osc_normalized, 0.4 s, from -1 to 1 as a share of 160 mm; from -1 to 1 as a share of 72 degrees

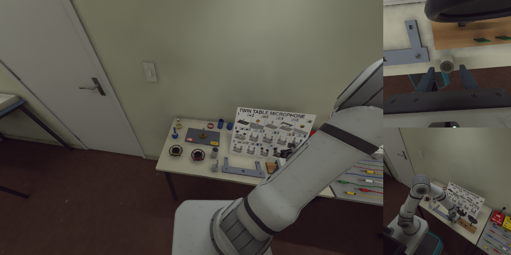R 298 -309 74, 0 -1 -100, -16 -99 0, 50. Base. Camera 4 151 734, 69 0 -72, 1 -100 0

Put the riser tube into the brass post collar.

[-0.001, -0.001, -0.202, 0.000, 0.000, 0.000, 0.08, 0.000, 0.000, 0.000]
